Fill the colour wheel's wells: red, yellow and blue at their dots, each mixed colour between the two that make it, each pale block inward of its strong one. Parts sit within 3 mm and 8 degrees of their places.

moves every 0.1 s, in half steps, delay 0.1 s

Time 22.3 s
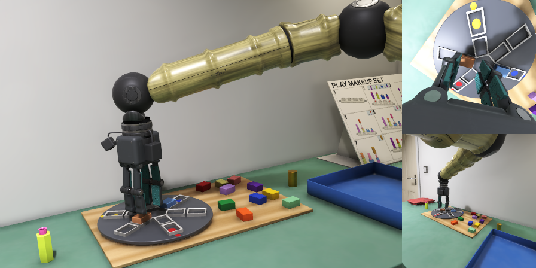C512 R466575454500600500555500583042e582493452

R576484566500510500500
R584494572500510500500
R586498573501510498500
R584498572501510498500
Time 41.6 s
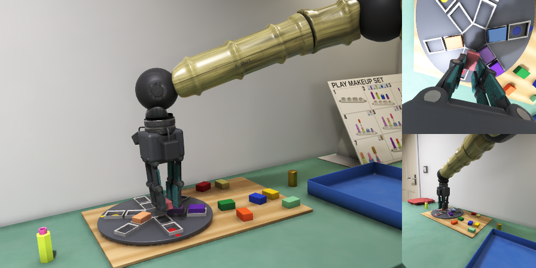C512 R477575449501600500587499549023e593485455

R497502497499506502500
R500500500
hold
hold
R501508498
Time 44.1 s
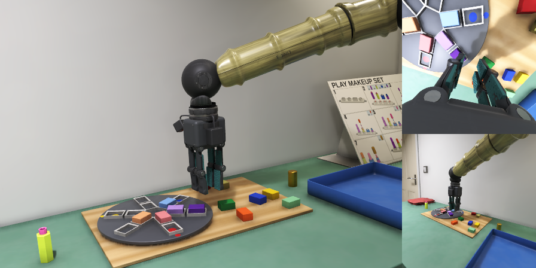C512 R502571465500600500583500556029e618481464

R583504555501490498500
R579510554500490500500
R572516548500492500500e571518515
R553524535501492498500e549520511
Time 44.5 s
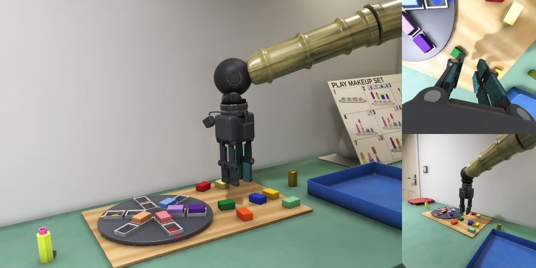C512 R520572477500600500578500562029e635482468

R532530521501492498500
R513520507
hold
hold
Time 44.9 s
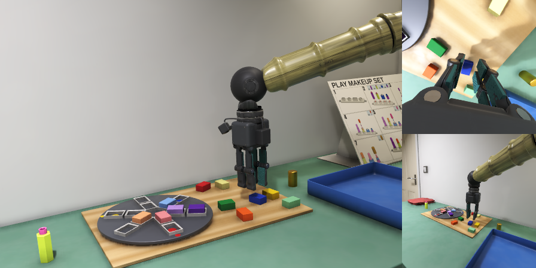C512 R528578483501600500575500566029e642486470

R498500499
hold
hold
R501510498
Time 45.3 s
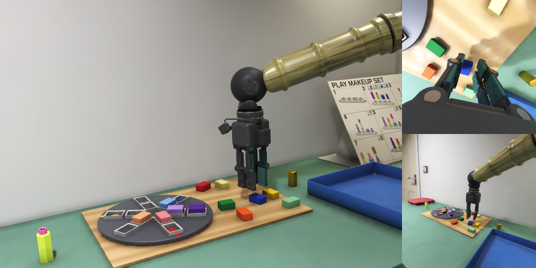C512 R528578483501600500575500566029e642486470

R499520496
R499528496
R499526498
R500520500
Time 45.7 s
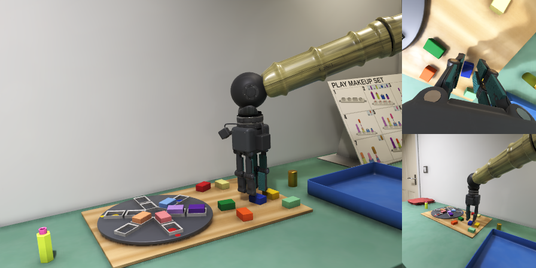C512 R528582482501600500575500566029e641488471

R500512500
hold
hold
R501500498500500500487
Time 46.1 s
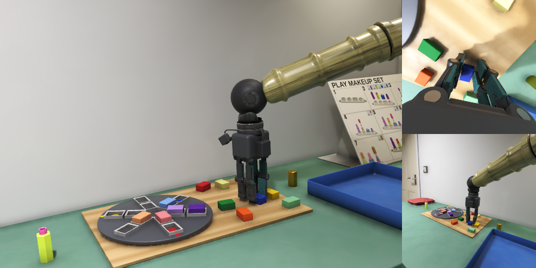C512 R528584482501600500575500566029e641489471

hold
hold
hold
R498496499
R498482499
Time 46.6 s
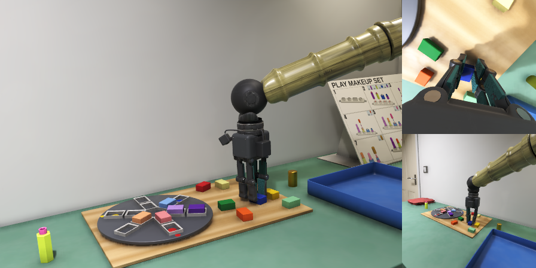C512 R528584482501600500575500566023e641489471

R498468499500502500490
R496462499500512500500
R490464499500524500500
R475468502500532500500
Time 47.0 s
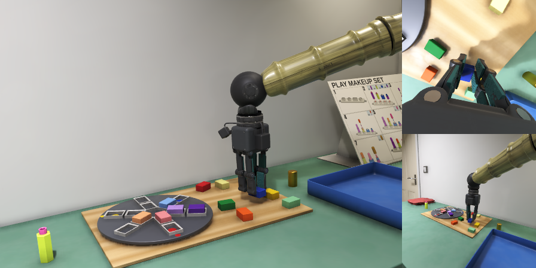C512 R528579482501600500578500563023e641486470

R465474501500534500500
R456482501500536500500
R454488502500536500500
R452494502502536501500
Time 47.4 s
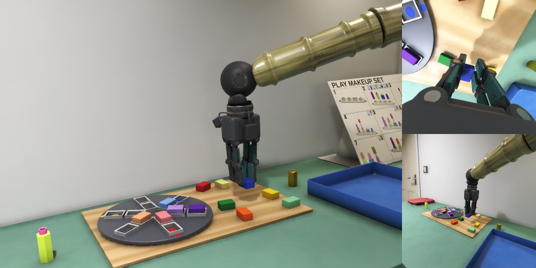C512 R521573482500600499591500542023e635483469

R452496502502536501500
R452498502500536500500
R452498502500536500500
R452500502502536501500
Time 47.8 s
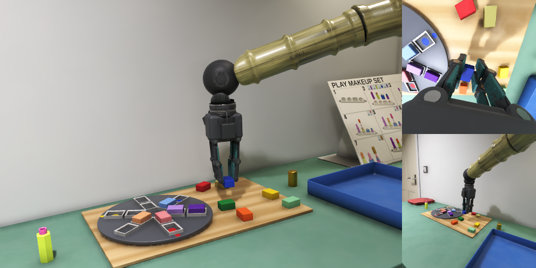C512 R511572483500600499599500516023e624482466

R452500502502536501500
R452500502500534500500
R452502502500536500500
R451502504502536501500
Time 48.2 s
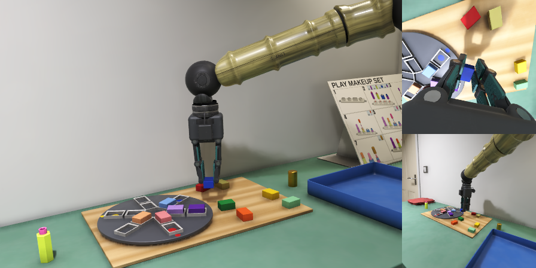C512 R500573484500600499599500489023e613482463

R452502502502536501500
R454504500500536500500
R458508501500534500500
R468512502500532500500
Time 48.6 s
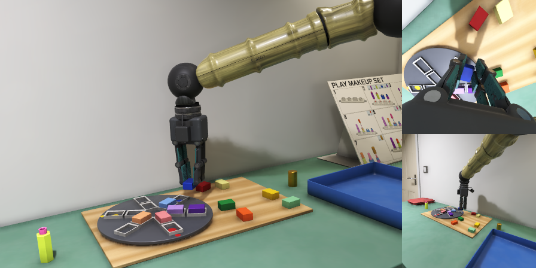C512 R490573484500600499593499462023e603483460

R479512501502526501500
R490506499502514501500
hold
hold
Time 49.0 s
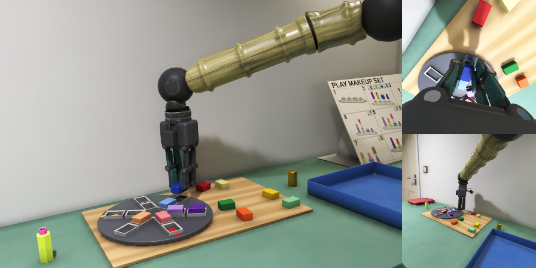C512 R485576484500600500584500446023e597485458

hold
R500508500
R500518500
R500524500
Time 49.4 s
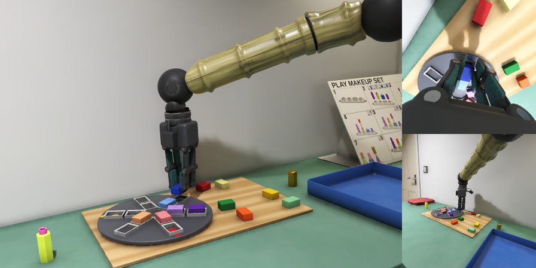C512 R485577484500600500584500446023e597485458

R501524498
R501518498
R500512500499500502510
R500504500499500502506
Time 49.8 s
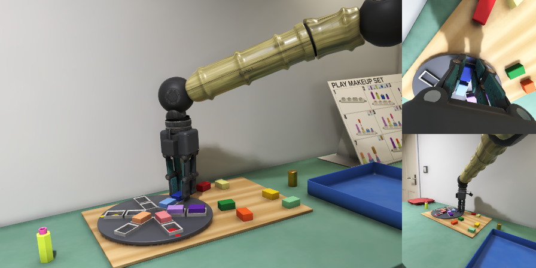C512 R485581484500600500584500446023e596488458

hold
hold
R498496499
R500486500
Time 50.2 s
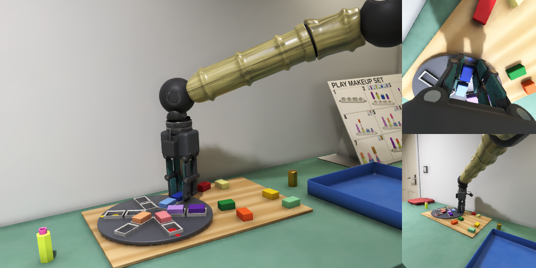C512 R485581484500600499584500446029e597488458

R502470501501502498500e506492500
R515456512500510500500e517484505
R532454529500518500519
R551464549500524500500
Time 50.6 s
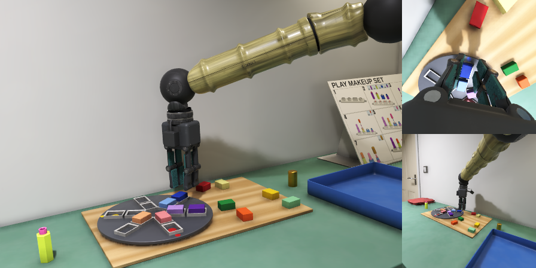C512 R488573487500600500580500440029e601484459

R565482561500526500500
R573496567500526500500
R573502567500526500500
R568506564500526500500
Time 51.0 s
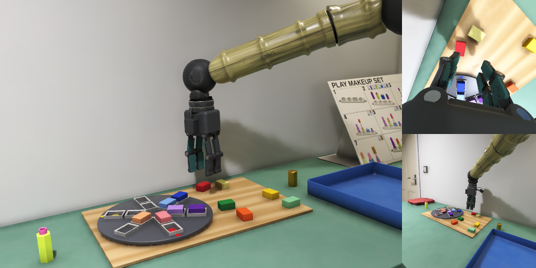C512 R503571501499600500567500426048e613482463

R562516556501526498500
R545528541501524498500
R527532524500518500500
R511522511500510500500
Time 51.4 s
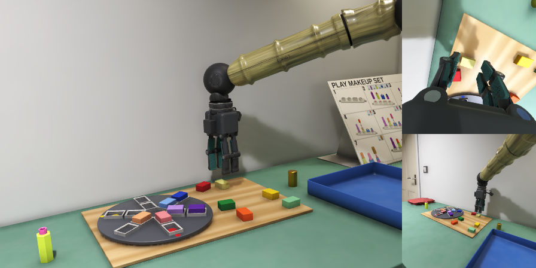C512 R513577510499600499554500416048e619484466

hold
hold
hold
hold
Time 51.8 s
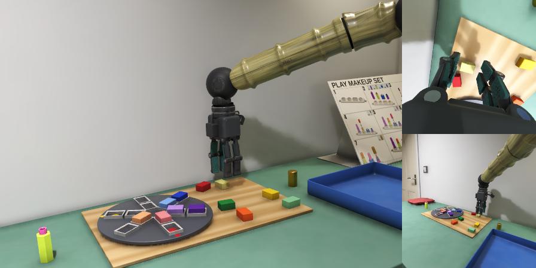C512 R514578511500600500552500415048e619485466

hold
R499508498
R499518498
R499526498
R499526498
R501520498
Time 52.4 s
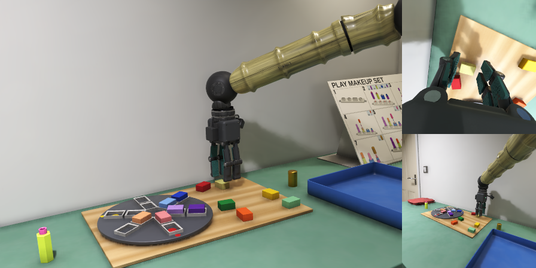C512 R513582511500600500552500415048e618487466

R500512500500502500500
hold
R498500499500500500500
R500498500500500500480
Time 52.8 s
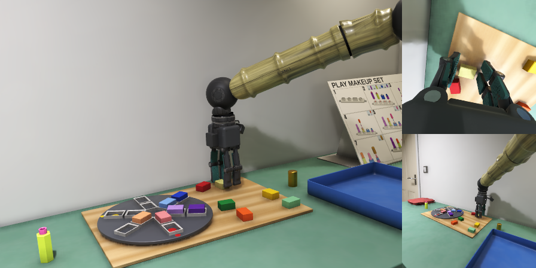C512 R513584511500600499552500414048e618488466

hold
hold
hold
R499496498
R499482498
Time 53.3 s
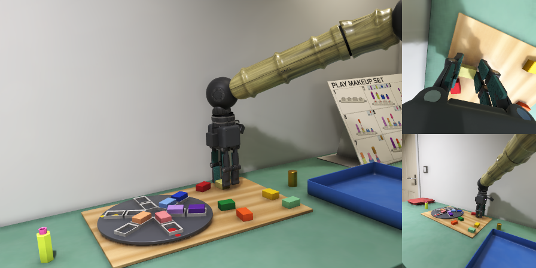C512 R514584511500600499552500414035e618488466

R497466497500498500490
R487452488500488500500
R471452476500476500500
R449464458500470500500
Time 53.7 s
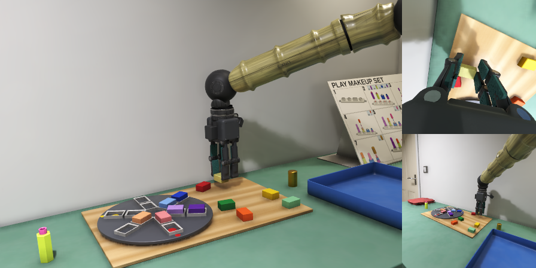C512 R512578510499600499555500416035e618485466

R432478445500466500500
R424490436500466500500
R426498437500466500500
R426500437500466500500
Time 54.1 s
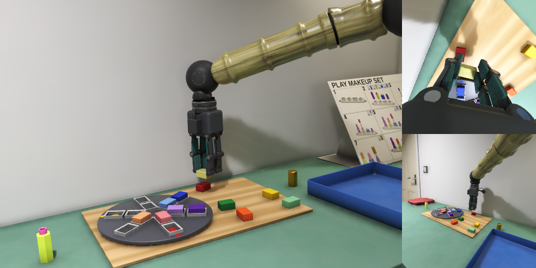C512 R499572499500600499573500432035e609483462

R426500437500466500500
R426500437500466500500
R426500437499466502500
R425500439499466502500
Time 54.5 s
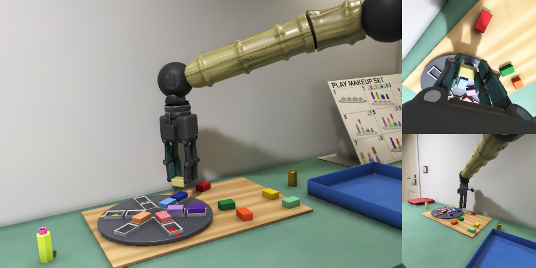C512 R481572484501600499590499456035e592486456

R425502439500466500500
R427504439500466500500
R434506443501466502500
R448512455501470502500
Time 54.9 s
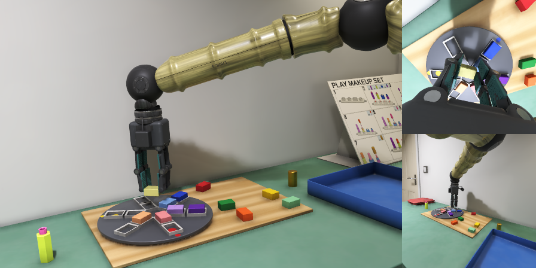C512 R467573472501600499597499477035e582489450

R465516470500476500500
R481510485500486500500
R495502497
hold
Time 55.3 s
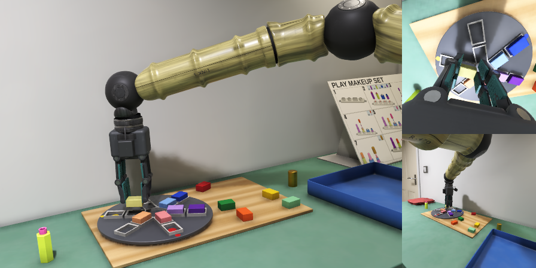C512 R459575465501600500600499495035e574493446

hold
R499510498
R501518496
R501524496500498500500
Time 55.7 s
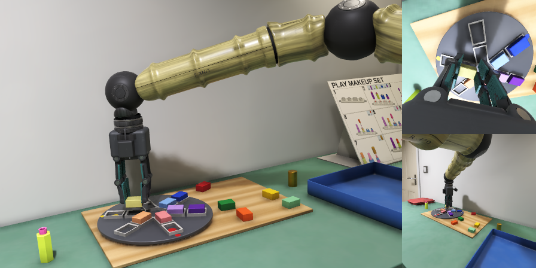C512 R459577465501600500600499495035e574494446

R501524498
R500518500
R500510500500500500510
R500506500500500500506
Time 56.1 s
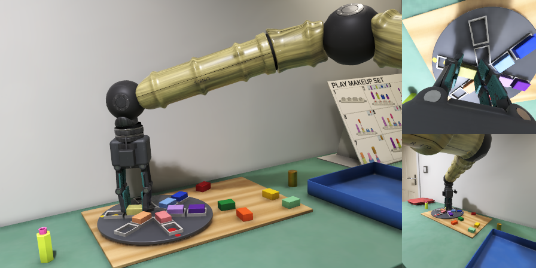C512 R459581465501600500600499495035e574496446

hold
hold
hold
hold
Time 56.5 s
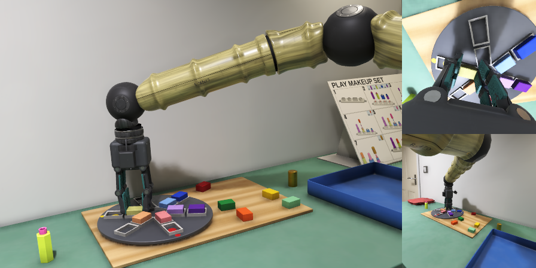C512 R459582465501600500600499496041e574496446

R500496500
R500484500
R504470499500502500500
R525454500500512500500
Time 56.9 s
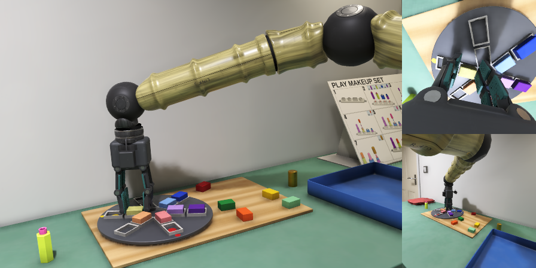C512 R459580465501600500600499495041e574494447

R551450503500522500495
R583464507500526500500
R603482509500530500500
R613494511498532499500
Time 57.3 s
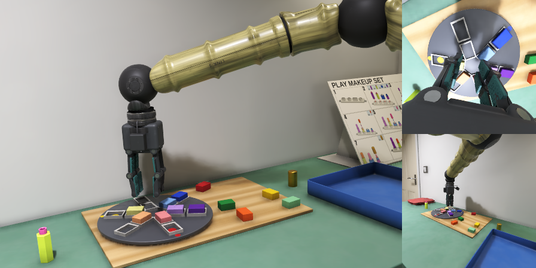C512 R472571466500600500598500479036e590483453

R613498509498530499500
R615500510498532499500
R613498509499532498500
R615500510499532498500
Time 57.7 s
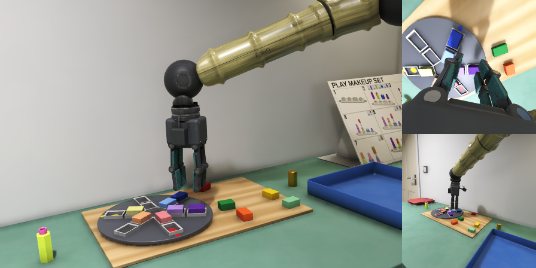C512 R496571468499600500590501457036e612474460

R614500507499530498500
R616500508499530498500
R613498509500532500500
R613500509500532500500e606484507
